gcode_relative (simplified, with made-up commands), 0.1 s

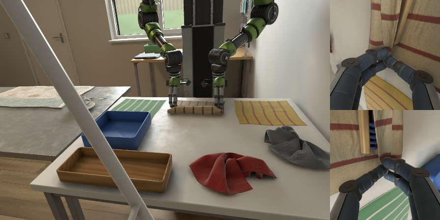R 280 -134 31, 64 1 -77, 77 -3 64, 0, tips 0 -6 145, 12 5 146, -12 4 146. L 296 87 31, 64 1 -77, -77 3 -64, 0, tips 0 7 144, 12 -3 146, -12 -3 146. Base. Camera 1228 40 451, -88 -21 -42, -19 98 -7

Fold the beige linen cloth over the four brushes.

T1 G91 G1 X0.0 Y0.0 Z0.0 A0.0 B0.0 C0.0 S0.5
T1 M100 (thumb) 0.0 -3.2 2.2
T1 M100 (index) 0.0 3.1 2.2
T1 M100 (middle) 0.0 3.7 2.1
T2 M100 (thumb) 0.0 3.3 3.0
T2 M100 (index) 0.0 -3.9 2.0
T2 M100 (middle) 0.0 -2.9 1.9
